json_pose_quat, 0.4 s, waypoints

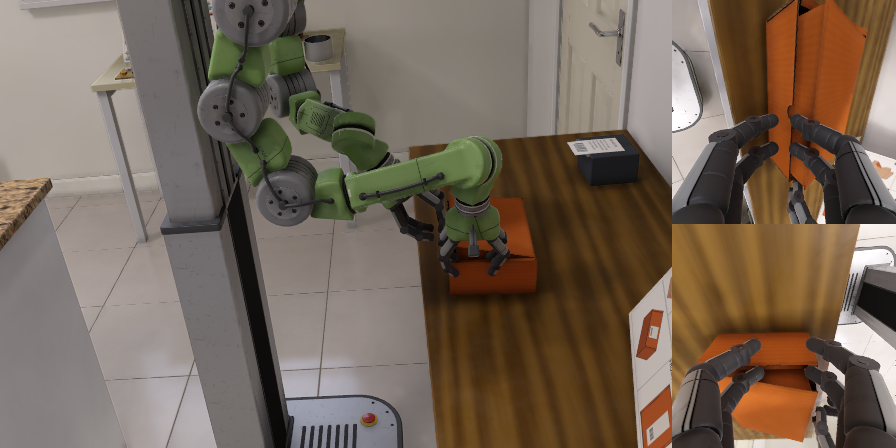R 392 -138 85, 2 29 -96, -100 6 0, 49, tips 18 -33 147, 18 33 147, -18 33 146, -18 -33 147. L 329 -12 95, 56 -3 -83, 82 -5 56, 12, tips 19 14 147, 18 -14 147, -18 -14 147, -18 14 147. Base. Camera 277 -1321 849, -9 87 -49, 99 5 -11
{"right": {"position": [0.392, -0.138, 0.085], "rotation": [0.110, -0.678, 0.720, 0.101], "gripper": 0.049, "thumb": [0.018, -0.033, 0.147], "index": [0.018, 0.033, 0.147], "middle": [-0.018, 0.033, 0.146], "ring": [-0.018, -0.033, 0.147]}, "left": {"position": [0.329, -0.012, 0.095], "rotation": [0.213, 0.697, 0.654, 0.204], "gripper": 0.012, "thumb": [0.019, 0.014, 0.147], "index": [0.018, -0.014, 0.147], "middle": [-0.018, -0.014, 0.147], "ring": [-0.018, 0.014, 0.147]}, "base": [0.000, 0.000, 0.000]}

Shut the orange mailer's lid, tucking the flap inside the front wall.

{"right": {"position": [0.389, -0.138, 0.075], "rotation": [0.104, -0.675, 0.724, 0.098], "gripper": 0.050, "thumb": [0.018, -0.032, 0.147], "middle": [-0.018, 0.028, 0.147], "ring": [-0.018, -0.032, 0.147]}, "left": {"position": [0.336, -0.017, 0.085], "rotation": [0.213, 0.697, 0.654, 0.202], "gripper": 0.013}, "base": [0.000, 0.000, 0.001]}
